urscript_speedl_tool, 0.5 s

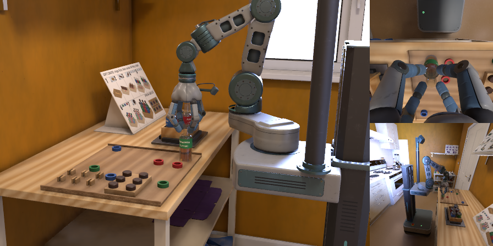R 10 397 1515, 0 100 0, -88 0 -48, 37, tips 0 -28 157, 28 0 157, 0 28 157, -28 0 157. Base. Camera 1331, 0 25 97, 100 -1 0

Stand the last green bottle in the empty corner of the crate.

speedl(in_tool([0.000, 0.001, 0.002, 0.00, 0.00, 0.00]), a=5)
rq_move(210)
set_thumb([0.000, 0.008, 0.000])
set_index([-0.009, 0.000, 0.000])
set_middle([0.000, -0.011, 0.000])
set_ring([0.010, 0.000, 0.000])
set_base([0.000, 0.000, 0.000])
